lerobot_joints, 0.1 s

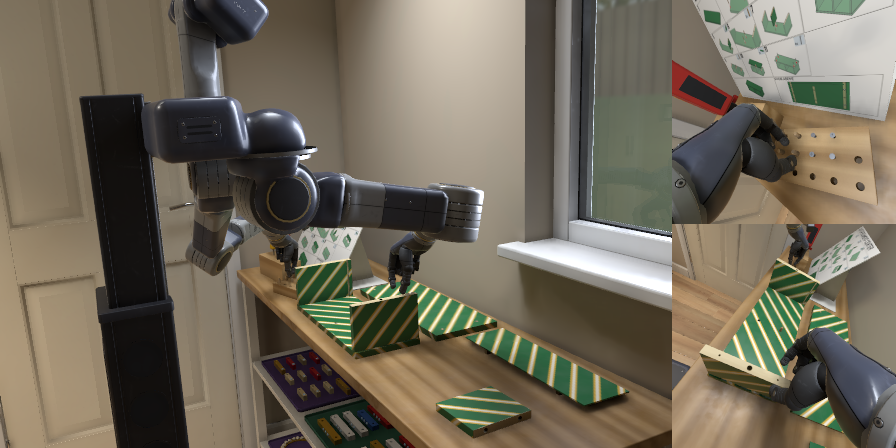R joints -3 78 -90 53 112 -60 -37, 469 157 911, -22 -2 -97, 4 100 -3, 19, tips 15 23 124, 16 70 125, 6 43 74, -10 40 66, -22 39 60. L joints 84 47 -46 59 28 -57 5, 388 708 826, 0 0 -100, -63 -77 0, 7, tips 15 -31 124, 15 -63 126, 7 -43 74, -10 -40 66, -22 -39 60. Torso joints 590. Base. Camera -159 -1018 1330, 37 91 -20, 92 -39 -6
{"right_j1.pos": -3.1, "right_j2.pos": 78.1, "right_j3.pos": -90.1, "right_j4.pos": 52.8, "right_j5.pos": 111.7, "right_j6.pos": -60.0, "right_j7.pos": -37.0, "right_grip.pos": 20, "right_thumb_x.pos": 15.2, "right_thumb_y.pos": 22.8, "right_thumb_z.pos": 124.4, "right_index_x.pos": 15.5, "right_index_y.pos": 70.4, "right_index_z.pos": 125.2, "right_middle_x.pos": 6.4, "right_middle_y.pos": 43.1, "right_middle_z.pos": 74.2, "right_ring_x.pos": -10.1, "right_ring_y.pos": 40.2, "right_ring_z.pos": 66.0, "right_little_x.pos": -21.5, "right_little_y.pos": 39.2, "right_little_z.pos": 59.6, "left_j1.pos": 83.9, "left_j2.pos": 46.8, "left_j3.pos": -45.6, "left_j4.pos": 58.5, "left_j5.pos": 28.3, "left_j6.pos": -57.1, "left_j7.pos": 5.1, "left_grip.pos": 8, "left_thumb_x.pos": 15.4, "left_thumb_y.pos": -30.8, "left_thumb_z.pos": 124.4, "left_index_x.pos": 15.3, "left_index_y.pos": -62.8, "left_index_z.pos": 125.9, "left_middle_x.pos": 6.6, "left_middle_y.pos": -43.4, "left_middle_z.pos": 73.9, "left_ring_x.pos": -9.7, "left_ring_y.pos": -40.1, "left_ring_z.pos": 66.2, "left_little_x.pos": -21.5, "left_little_y.pos": -39.1, "left_little_z.pos": 59.9, "t1.pos": 589.9, "forward.pos": 0.0, "left.pos": 0.0, "turn_left.pos": 0.0}

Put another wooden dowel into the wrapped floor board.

{"right_j1.pos": -3.1, "right_j2.pos": 78.1, "right_j3.pos": -90.1, "right_j4.pos": 52.8, "right_j5.pos": 111.7, "right_j6.pos": -60.0, "right_j7.pos": -37.0, "right_grip.pos": 19, "right_thumb_x.pos": 15.0, "right_thumb_y.pos": 22.6, "right_thumb_z.pos": 124.4, "right_index_x.pos": 15.2, "right_index_y.pos": 70.0, "right_index_z.pos": 124.9, "right_middle_x.pos": 6.3, "right_middle_y.pos": 43.5, "right_middle_z.pos": 73.6, "right_ring_x.pos": -10.1, "right_ring_y.pos": 40.3, "right_ring_z.pos": 65.9, "right_little_x.pos": -21.2, "right_little_y.pos": 39.2, "right_little_z.pos": 59.6, "left_j1.pos": 83.8, "left_j2.pos": 46.6, "left_j3.pos": -45.6, "left_j4.pos": 58.0, "left_j5.pos": 28.2, "left_j6.pos": -56.6, "left_j7.pos": 5.0, "left_grip.pos": 7, "left_thumb_x.pos": 15.4, "left_thumb_y.pos": -30.7, "left_thumb_z.pos": 124.8, "left_index_x.pos": 15.2, "left_index_y.pos": -62.8, "left_index_z.pos": 125.9, "left_middle_x.pos": 6.6, "left_middle_y.pos": -43.3, "left_middle_z.pos": 73.9, "left_ring_x.pos": -9.8, "left_ring_y.pos": -40.2, "left_ring_z.pos": 66.2, "left_little_x.pos": -21.0, "left_little_y.pos": -38.7, "left_little_z.pos": 59.2, "t1.pos": 589.8, "forward.pos": 0.0, "left.pos": 0.2, "turn_left.pos": 0.0}
